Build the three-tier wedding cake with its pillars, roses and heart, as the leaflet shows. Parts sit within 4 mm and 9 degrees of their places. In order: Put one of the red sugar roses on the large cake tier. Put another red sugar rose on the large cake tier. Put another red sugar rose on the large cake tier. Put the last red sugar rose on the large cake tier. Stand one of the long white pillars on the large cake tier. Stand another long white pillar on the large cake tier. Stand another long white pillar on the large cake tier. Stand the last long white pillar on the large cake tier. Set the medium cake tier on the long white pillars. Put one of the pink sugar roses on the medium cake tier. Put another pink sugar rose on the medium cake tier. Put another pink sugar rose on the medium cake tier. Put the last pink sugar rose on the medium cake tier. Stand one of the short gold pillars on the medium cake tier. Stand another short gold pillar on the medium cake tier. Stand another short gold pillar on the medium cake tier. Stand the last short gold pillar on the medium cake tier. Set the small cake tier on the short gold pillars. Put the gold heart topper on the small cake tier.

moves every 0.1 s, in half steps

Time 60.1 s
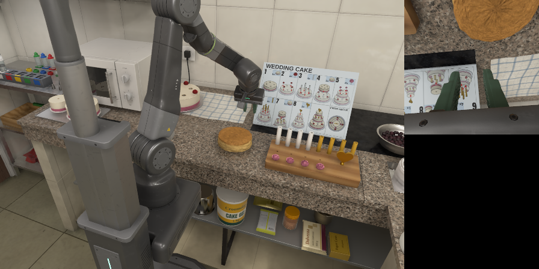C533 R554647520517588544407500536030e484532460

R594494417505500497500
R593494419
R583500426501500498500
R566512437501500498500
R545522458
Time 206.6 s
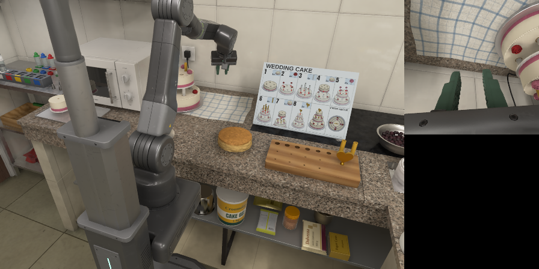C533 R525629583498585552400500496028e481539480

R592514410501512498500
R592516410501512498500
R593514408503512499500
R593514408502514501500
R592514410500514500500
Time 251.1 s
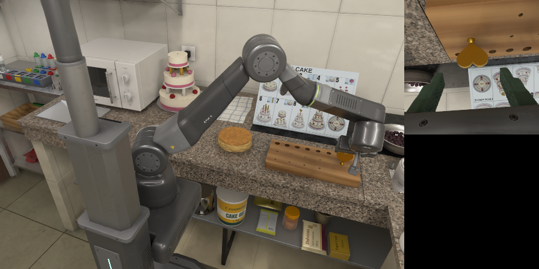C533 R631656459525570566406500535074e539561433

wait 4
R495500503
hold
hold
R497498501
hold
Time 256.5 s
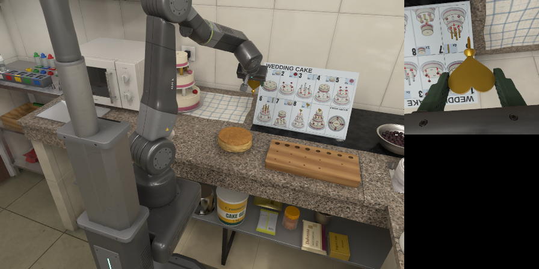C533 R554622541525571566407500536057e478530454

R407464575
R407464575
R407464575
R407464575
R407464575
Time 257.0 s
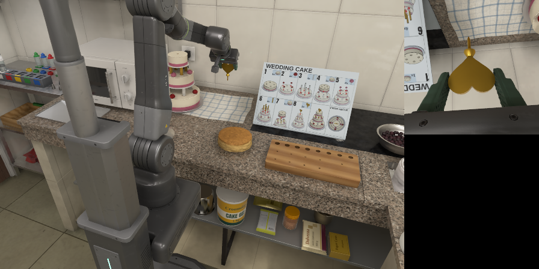C533 R528613562525571566406500535057e469529454

R407464575
R407466575
R407466575
R407464575
R409464576
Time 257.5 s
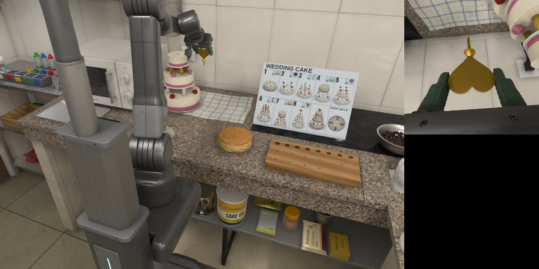C533 R502603584525571566407500536057e464530461

R409464576
R407466575
R410466572
R415468569
R427482558
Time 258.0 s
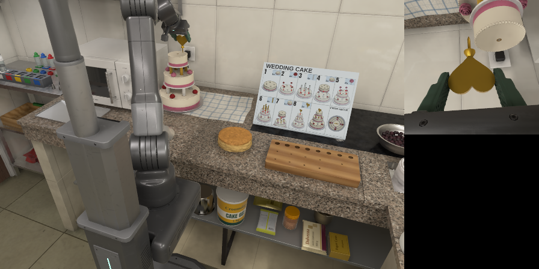C533 R480595603525571566407500536057e457534475

R444498543
R469512524
R489520507
R498514499
hold
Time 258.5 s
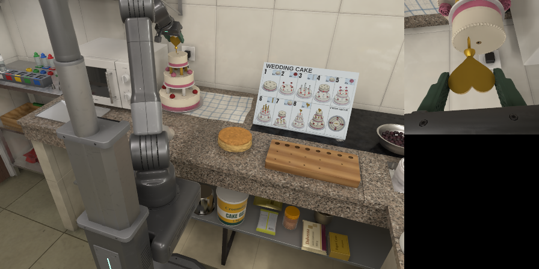C533 R471598610525571566406500535057e454537481

hold
R501498496
hold
hold
R502498494
R504498493
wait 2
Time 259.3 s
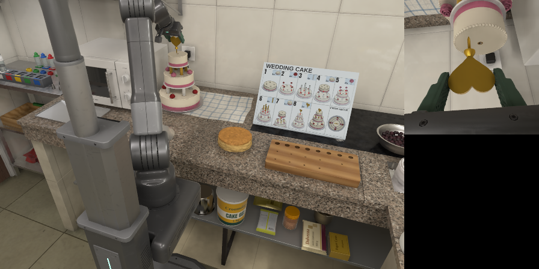C533 R472598609525571566406500535057e454537481

hold
R501498511
R500498525
R500500538
R501500544
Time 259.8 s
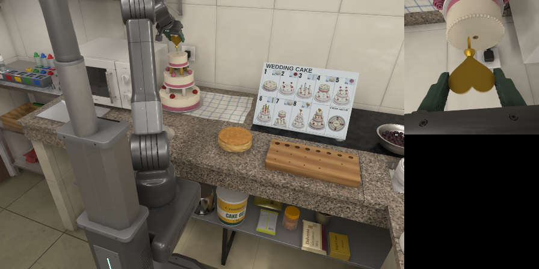C533 R472598615525571566406500535057e454540486

R502506540
R500514532
R500518515
R501522503
R501524496
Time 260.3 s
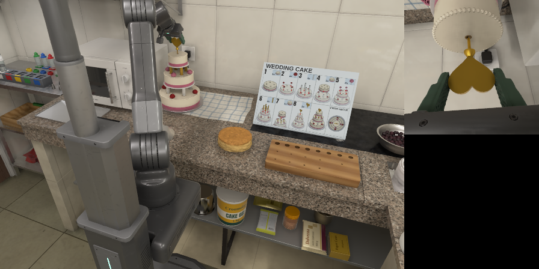C533 R472603622525571566406500535057e453544493

R501524496
R501520496
R501518496
hold
hold
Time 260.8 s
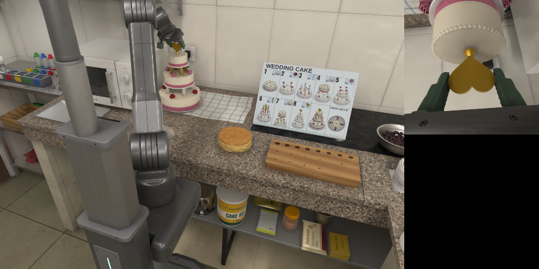C533 R472608622525571566406500535057e453545494

R501498496
hold
R501498496500500500517
hold
hold
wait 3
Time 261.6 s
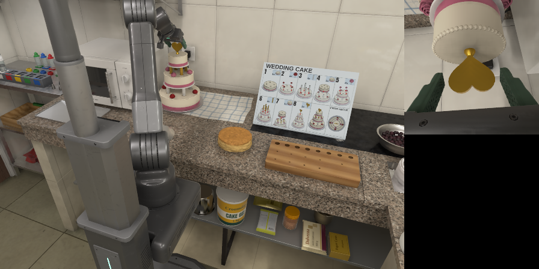C533 R472608622525571566406500535074e453544494

R503494499
R503474499
R500452494500500500526
R494442479
R486448460
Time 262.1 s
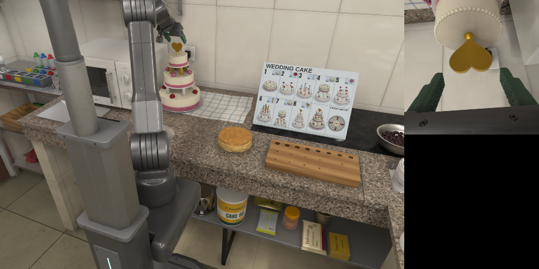C533 R471600620525571566406500535074e453543491

R474468431
R467488406
R465494399
R465496405
R474498429
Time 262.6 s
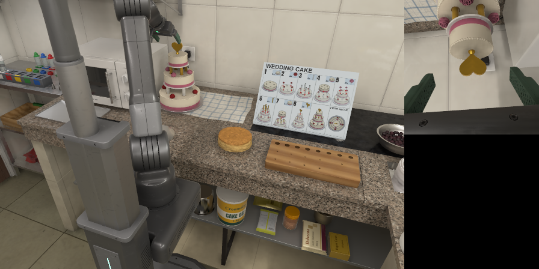C533 R462595597525571566406500535100e453533470

R487500456
R494500479
hold
hold
hold
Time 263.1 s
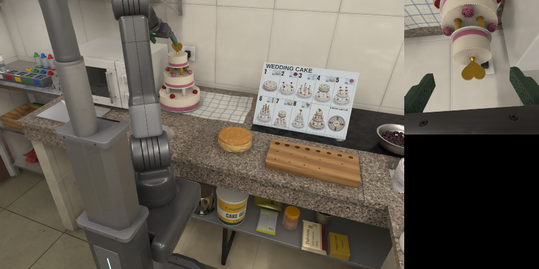C533 R460595592525571566406500535100e453531465

hold
hold
R503500499
hold
hold
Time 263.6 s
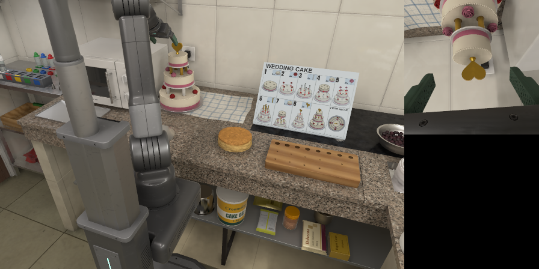C533 R460596592525571566406500535100e453531465

hold
hold
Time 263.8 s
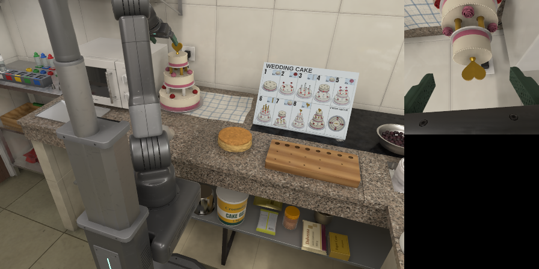C533 R460596592525571566406500535100e453531465

hold
hold
R501498498
done
